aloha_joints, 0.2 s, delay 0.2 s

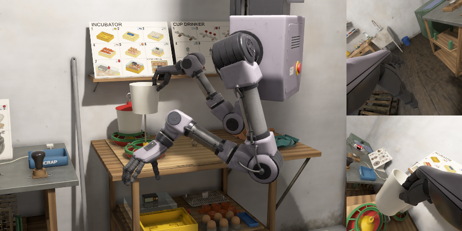R joints 20 6 124 5 -80 1, 575 -291 345, 45 -2 -89, 89 3 45, 0, tips 15 41 124, 21 55 125, 5 53 125, -12 43 55, -28 40 51. L joints -21 -7 139 147 83 -138, 350 226 125, 12 1 -99, -62 -78 -8, 96, tips 15 12 123, 26 -105 124, 5 -106 125, -16 -106 122, -40 -102 103. Torso joints 547. Base. Camera -378 1418 641, 44 -87 -21, -89 -45 0
[-0.372, -0.129, 2.418, 2.562, 1.445, -2.404, 1.00, 0.015, 0.012, 0.123, 0.026, -0.105, 0.124, 0.005, -0.106, 0.125, -0.016, -0.106, 0.122, -0.040, -0.102, 0.103, 0.353, 0.104, 2.162, 0.083, -1.402, 0.020, 0.00, 0.015, 0.041, 0.124, 0.021, 0.055, 0.125, 0.005, 0.053, 0.125, -0.012, 0.043, 0.055, -0.028, 0.040, 0.051, 0.547, 0.000, 0.000, 0.000]

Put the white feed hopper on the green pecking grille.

[-0.372, -0.129, 2.417, 2.563, 1.444, -2.404, 1.00, 0.015, 0.012, 0.123, 0.026, -0.105, 0.124, 0.005, -0.106, 0.125, -0.016, -0.106, 0.122, -0.040, -0.102, 0.103, 0.206, 0.091, 2.077, 0.067, -1.168, 0.008, 0.00, 0.017, 0.060, 0.116, 0.020, 0.043, 0.121, 0.005, 0.043, 0.120, -0.012, 0.043, 0.056, -0.028, 0.040, 0.051, 0.547, 0.000, 0.000, 0.000]
